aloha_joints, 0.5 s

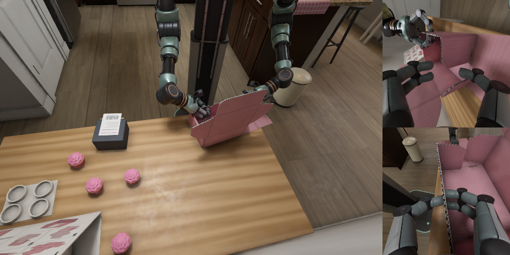R joints -4 -6 82 44 -94 -19, 329 -21 840, -21 76 -62, 96 27 0, 0, tips 0 -11 128, 12 4 129, -12 5 129. L joints -27 15 98 82 -58 -100, 325 129 865, 37 -80 -47, -14 45 -88, 43, tips 0 31 130, 12 -30 130, -12 -30 130. Torso joints 851. Base. Camera 913 -143 1506, -59 6 -81, 1 100 6
[-0.479, 0.258, 1.706, 1.439, -1.008, -1.751, 0.34, 0.000, 0.031, 0.130, 0.012, -0.030, 0.130, -0.012, -0.030, 0.130, -0.071, -0.099, 1.427, 0.770, -1.635, -0.329, 0.00, 0.000, -0.011, 0.128, 0.012, 0.004, 0.129, -0.012, 0.005, 0.129, 0.851, 0.000, 0.000, 0.000]

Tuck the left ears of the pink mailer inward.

[-0.391, 0.281, 1.621, 1.506, -0.943, -1.812, 0.35, 0.000, 0.031, 0.129, 0.012, -0.030, 0.130, -0.012, -0.030, 0.130, -0.007, -0.110, 1.344, 0.728, -1.701, -0.401, 0.00, 0.000, 0.003, 0.119, 0.012, -0.006, 0.123, -0.012, -0.006, 0.123, 0.850, 0.000, 0.000, 0.000]
